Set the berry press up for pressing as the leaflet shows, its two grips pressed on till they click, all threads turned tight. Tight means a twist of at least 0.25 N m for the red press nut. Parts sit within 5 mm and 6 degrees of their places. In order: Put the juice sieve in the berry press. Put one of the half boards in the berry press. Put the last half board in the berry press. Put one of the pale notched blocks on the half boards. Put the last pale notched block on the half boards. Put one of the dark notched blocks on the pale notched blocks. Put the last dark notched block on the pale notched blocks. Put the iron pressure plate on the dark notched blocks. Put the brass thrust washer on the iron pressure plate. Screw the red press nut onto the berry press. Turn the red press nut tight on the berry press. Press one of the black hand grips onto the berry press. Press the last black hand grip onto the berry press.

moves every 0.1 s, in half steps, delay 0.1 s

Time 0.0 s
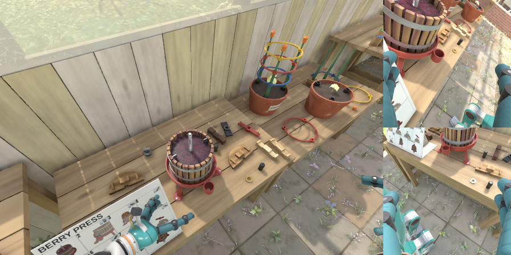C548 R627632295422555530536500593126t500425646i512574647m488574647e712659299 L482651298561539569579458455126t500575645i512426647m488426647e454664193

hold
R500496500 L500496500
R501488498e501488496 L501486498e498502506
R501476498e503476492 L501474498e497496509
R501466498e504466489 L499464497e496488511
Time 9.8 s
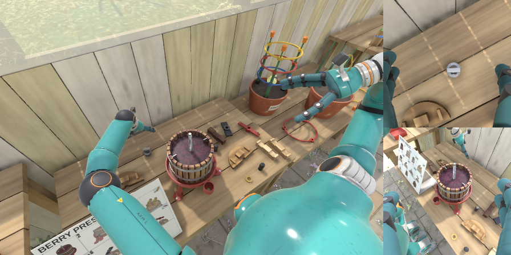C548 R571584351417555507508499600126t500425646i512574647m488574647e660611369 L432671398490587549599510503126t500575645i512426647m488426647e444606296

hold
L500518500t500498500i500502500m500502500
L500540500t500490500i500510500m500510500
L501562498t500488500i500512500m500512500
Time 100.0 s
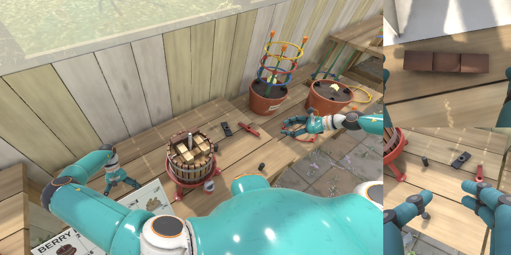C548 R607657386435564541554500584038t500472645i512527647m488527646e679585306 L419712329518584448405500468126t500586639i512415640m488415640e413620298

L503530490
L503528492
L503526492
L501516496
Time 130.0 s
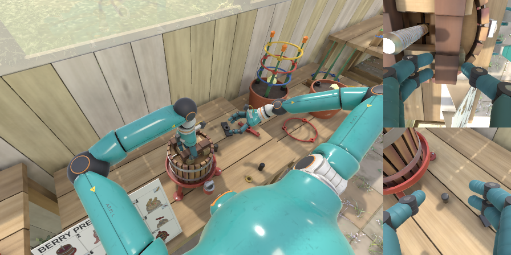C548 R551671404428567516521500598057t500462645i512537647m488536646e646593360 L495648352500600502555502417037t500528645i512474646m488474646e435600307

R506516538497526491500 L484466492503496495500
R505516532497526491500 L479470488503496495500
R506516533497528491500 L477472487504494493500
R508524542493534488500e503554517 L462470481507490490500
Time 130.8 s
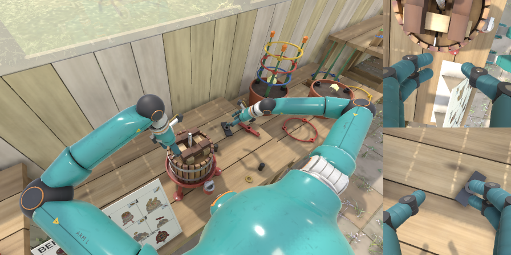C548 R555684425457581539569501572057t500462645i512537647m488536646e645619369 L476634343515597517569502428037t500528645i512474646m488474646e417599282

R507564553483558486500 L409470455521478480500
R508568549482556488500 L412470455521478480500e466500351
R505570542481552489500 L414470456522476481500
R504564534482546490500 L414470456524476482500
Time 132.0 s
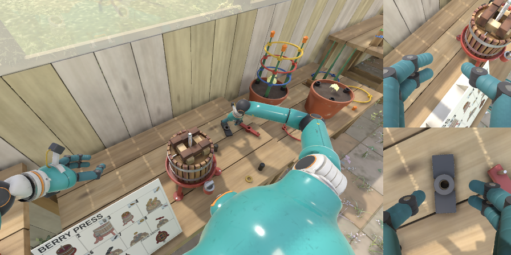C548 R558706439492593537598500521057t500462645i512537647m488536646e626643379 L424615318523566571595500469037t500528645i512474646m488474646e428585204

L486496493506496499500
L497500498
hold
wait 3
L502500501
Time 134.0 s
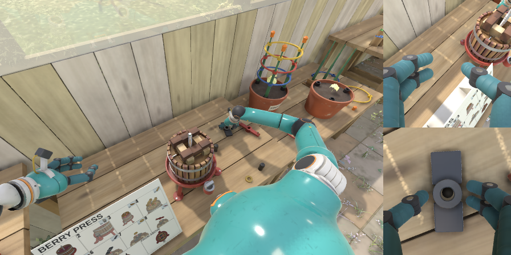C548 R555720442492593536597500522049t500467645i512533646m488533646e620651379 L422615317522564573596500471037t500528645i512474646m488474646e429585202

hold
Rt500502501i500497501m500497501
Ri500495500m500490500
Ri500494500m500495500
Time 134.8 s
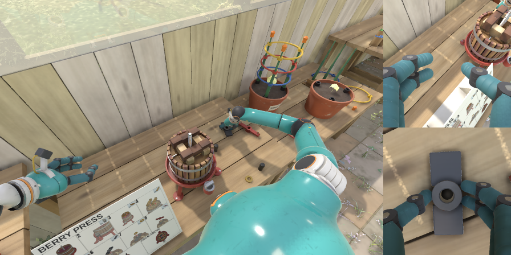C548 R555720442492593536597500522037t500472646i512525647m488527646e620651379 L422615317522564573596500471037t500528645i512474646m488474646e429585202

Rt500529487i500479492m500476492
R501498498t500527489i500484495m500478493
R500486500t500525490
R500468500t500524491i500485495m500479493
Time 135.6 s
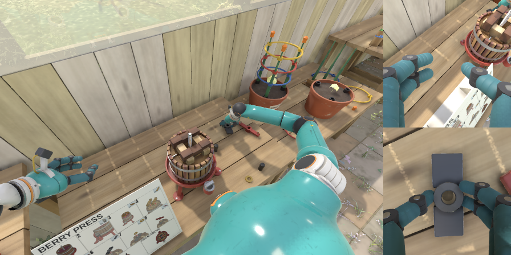C548 R555712442492593536597500522031t500476644i512524646m488525646e622646380 L422615317522564573596500471037t500528645i512474646m488474646e429585202

Rt500533484i500472489m500470488
hold
R498494496
R492480483500498500500
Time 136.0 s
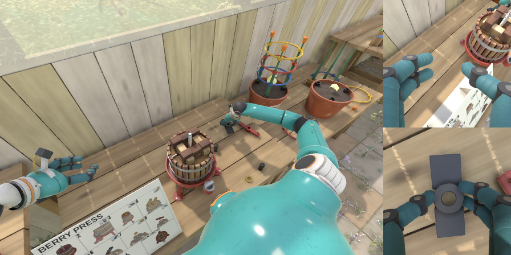C548 R555711442492593536597500522030t500477644i512523646m488525646e622646380 L422615317522564573596500471037t500528645i512474646m488474646e429585202

R488460468500496500500
R483442450500494500500t500531486i500474489m500470488
R478430437500494500500
R474424432498492499500
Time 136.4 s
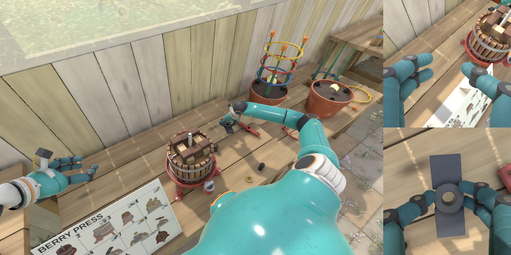C548 R552702434491593536597500525030t500477644i512523646m488525646e625641380 L422615317522564573596500471037t500528645i512474646m488474646e429585202

R474424432499492497500t500530486m500471488
R472422430501492498500t500529487i500475490
R473422429500492500500
R473422429498492499500
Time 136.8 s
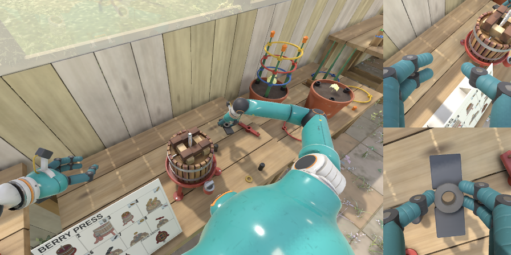C548 R547686419490593536595499531030t500477644i512523646m488525646e625635381 L422615317522564573596500471037t500528645i512474646m488474646e429585202

R472422430498492499500t500528487i500476490m500472489
R471422429498492499500
R473422429498492499500
R473422429498492499500e459470521
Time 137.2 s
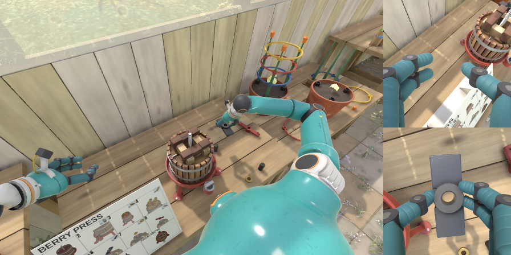C548 R541670404488593535593498536030t500477644i512523646m488525646e620630385 L422615317522564573596500471037t500528645i512474646m488474646e429585202

R471422429501492498500e458444522
R468422430501492498500e454424522
R465422430498492499500e449416518
R460426431497492498500e441416516
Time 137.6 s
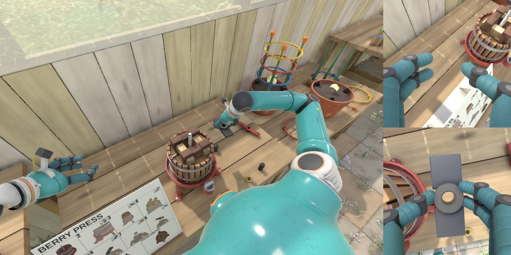C548 R535654389487593535591497541030t500477644i512523646m488525646e610616389 L422615317522564573596500471037t500528645i512474646m488474646e429585202

R453426434498492499500e431412509
R442430439500492500500e424410502
R433434442498492499500e420414497
R424442451498492499500e411422488
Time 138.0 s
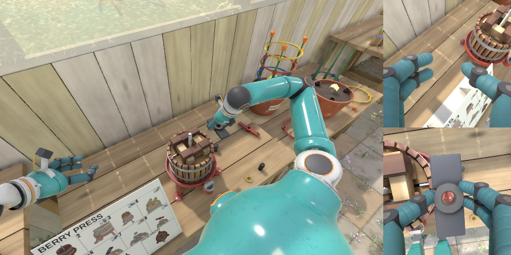C548 R524640376486593534589496546030t500477644i512523646m488525646e594598390 L422615317522564573596500471037t500528645i512474646m488474646e429585202

R417450458501492498500e415432486
R415460469500492500500e415454483
R419474477500492500500e421476485
R440498486500494500500e443494491
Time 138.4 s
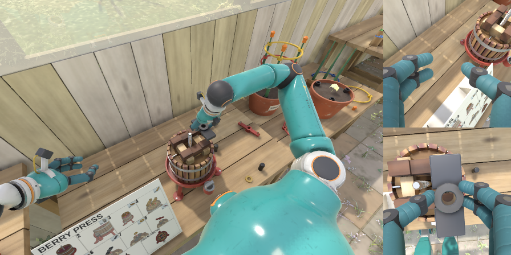C548 R506630368485593533586495551030t500477644i512523646m488525646e576588387 L422615317522564573596500471037t500528645i512474646m488474646e429585202

R462514491
R483510496
R497504498
hold
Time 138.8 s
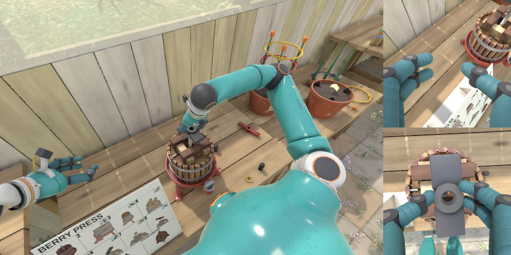C548 R499632367485593533585495553030t500477644i512523646m488525646e571589386 L422615317522564573596500471037t500528645i512474646m488474646e429585202

hold
R494502501501500498500
R490508500501500496500
R491510499t500528488m500471488
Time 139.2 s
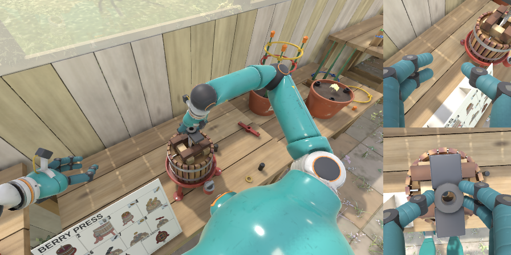C548 R499633367486593534585494553030t500477644i512523646m488525646e569589386 L422615317522564573596500471037t500528645i512474646m488474646e429585202

R498506499
R500504500
R502506501
R501516498
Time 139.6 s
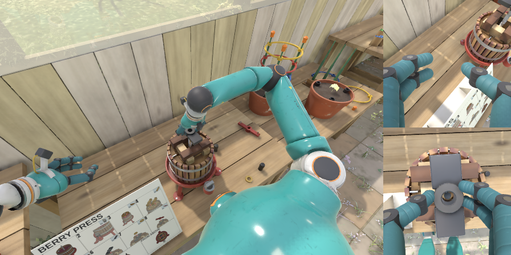C548 R498635367487593533585493553030t500477644i512523646m488525646e569590386 L422615317522564573596500471037t500528645i512474646m488474646e429585202

R501522498
R500526500t500527489i500477491m500472489
R500528500
R500528500
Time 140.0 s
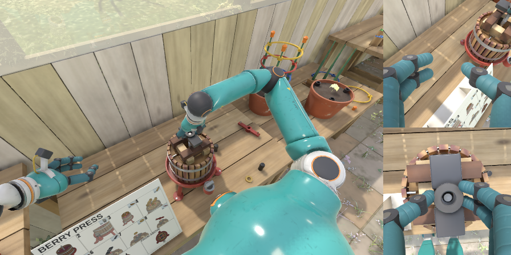C548 R498641367487593533585493553030t500476644i512523646m488525646e569593387 L422615317522564573596500471037t500528645i512474646m488474646e429585202

R500524500t500527489i500478491m500473489
R501516498t500526489m500474489
R501506498i500479492
Rt500526490m500475490
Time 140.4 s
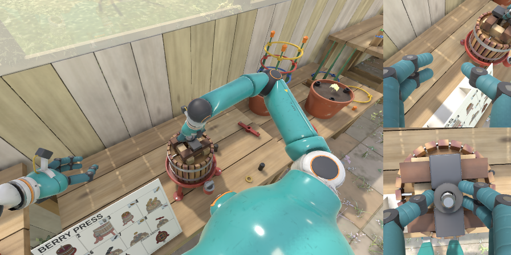C548 R498646367487593533585493553030t500476644i512522646m488524646e568596388 L422615317522564573596500471037t500528645i512474646m488474646e429585202

hold
R500496500
hold
Rt500524490i500481492m500476490
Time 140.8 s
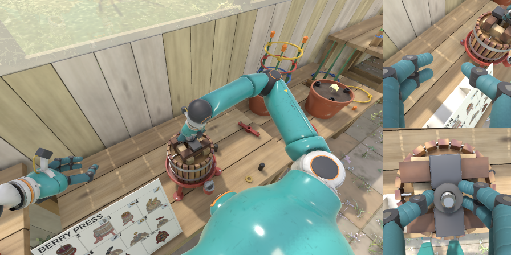C548 R498646367487593533585493553030t500476645i512522646m488524646e568596388 L422615317522564573596500471037t500528645i512474646m488474646e429585202

R499496497t500524491i500481493
Rt500523491m500477491
R499500497502498501500
R500506500
R500508500
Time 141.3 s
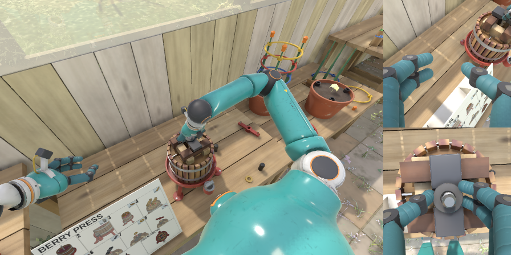C548 R498646367486593534584493553030t500476645i512522646m488524646e568596388 L422615317522564573596500471037t500528645i512474646m488474646e429585202

R500506500
hold
R501500498
hold
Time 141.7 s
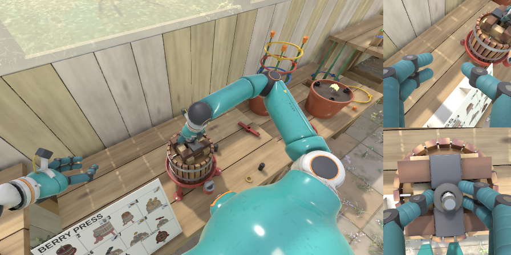C548 R498648367486593534584493554030t500476645i512522646m488524646e568597388 L422615317522564573596500471037t500528645i512474646m488474646e429585202

hold
R500500500t500519493i500487496m500482494
Rt500512498i500491499m500488497
Rt500491506i500513505m500508504
Rt500464505i500532506m500528505
Rt500455501i500543502m500539502
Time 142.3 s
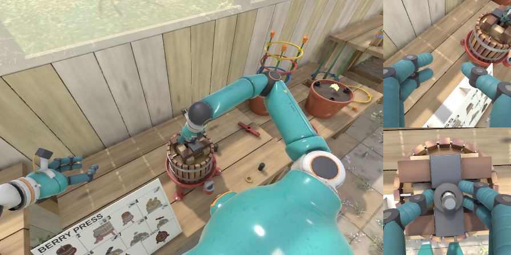C548 R498648367486593534584493554039t500472649i512527649m488528649e568597388 L422615317522564573596500471037t500528645i512474646m488474646e429585202

Rt500462496i500534497m500534498
Rt500480495i500524494m500523495
Rt500490497m500515496
Rt500494498
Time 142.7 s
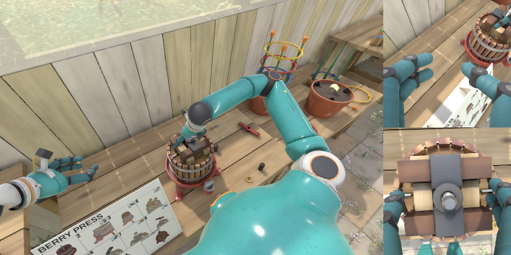C548 R498648367486593534584493553122t500428647i512569648m488567648e568597388 L422615317522564573596500471037t500528645i512474646m488474646e429585202

R500496500t500502499i500498499m500498499
R500476500t500512499i500489499m500489499
R500456500i500489500
R500452500t500511499i500489499m500490499
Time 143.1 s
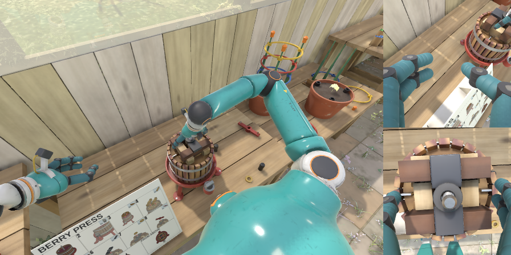C548 R498645367486593534584493554114t500433646i512565647m488564647e569594387 L422615317522564573596500471037t500528645i512474646m488474646e429585202

R500462500t500508500i500489500m500488500
R500478500t500506500i500489500m500488500
Rt500505500i500488500m500487500
Rt500506500i500488497m500488496
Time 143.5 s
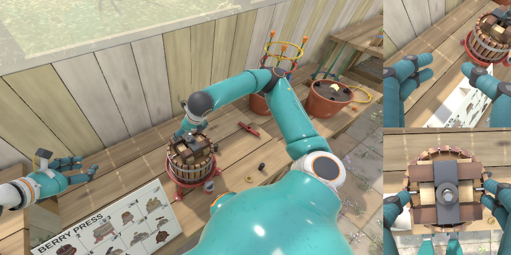C548 R498638367486593534584493554091t500443646i512552647m488551646e569592387 L422615317522564573596500471037t500528645i512474646m488474646e429585202

Rt500507500i500488493m500488491
Rt500508500i500487486m500487485
R501490498t500509497i500492489m500495493e499494497 L501490498e501490498
R501470498502500501500t500510494m500496493e500488493 L502470497502500501500e504472493
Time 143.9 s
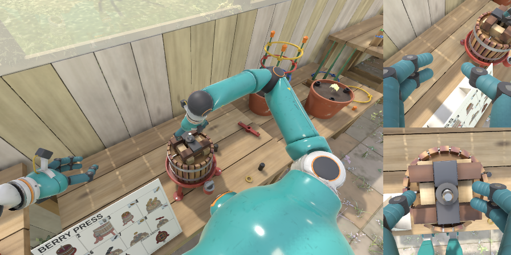C548 R498638367486593534584493553066t500451646i512535637m488534635e569592387 L422615317522564573596500471037t500528645i512474646m488474646e429585202

R501450498503500502500t500510491i500498496e505474486 L503450495503500502500e506456492
R502446497t500509490e508468481 L503444495e500456493
R501452498t500504493i500499498e510468478 L501452498e492464497
R499470502t500502495e512474475 L498470503e484476502
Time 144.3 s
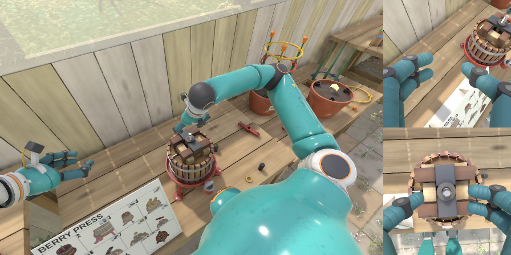C548 R498626366485592536584493553050t500464635i512532631m488532631e570585383 L423603316522563575596502471037t500528645i512474646m488474646e429576201

R497494505497500498500t500502496e511490481 L496494507497500498500e481494507
R497512505t500503501i500498499m500497499e503506492 L494510508
Rt500499502i500501500m500500499 L496516507
R500502500500500500500t500501499i500499500
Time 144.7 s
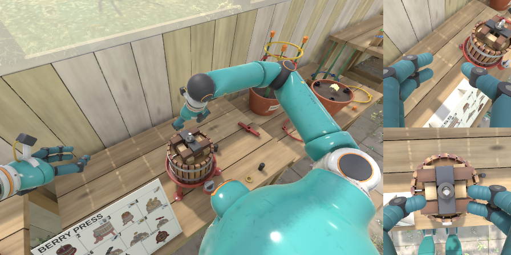C548 R498626367486593534584493553047t500467632i512531630m488531631e571585380 L422603317523564573596500470037t500528645i512474646m488474646e426576202

R501490498t500501496i500501500m500501500
Rt500501497
R510504500498496499500i500501500e512494503
R527520499497488498500e536490508
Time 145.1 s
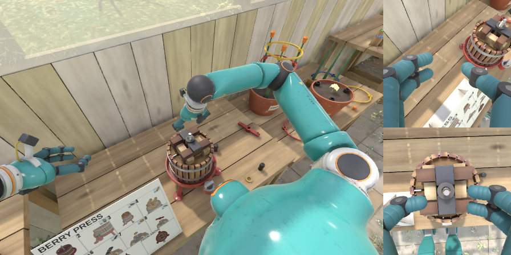C548 R498626367486593534584493554047t500467630i512532630m488532630e572584381 L422602317522564574596500471037t500528645i512474646m488474646e426576202

R551536496492480497500e561504513
R571548492489474495500e581522516
R582558493487468491500
R584564494487466491500
